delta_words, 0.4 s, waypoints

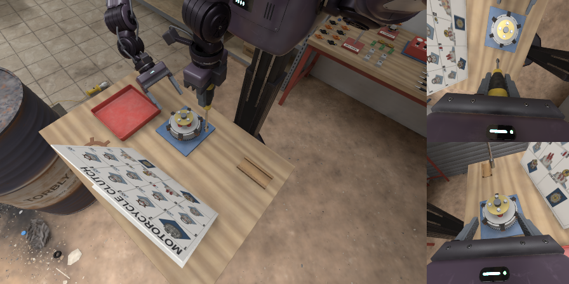R -140 561 481, 57 65 -50, -71 8 -70, 88. L -2 397 349, 1 100 0, 54 -1 84, 29. Base. Camera 1539, 4 88 47, 100 -4 0

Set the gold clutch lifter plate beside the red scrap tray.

R right 26 up 1 near 22 tipaway 23 cw 14 tipleft 10 L right 76 up 1 near 71 ccw 6 close 29 B500500500
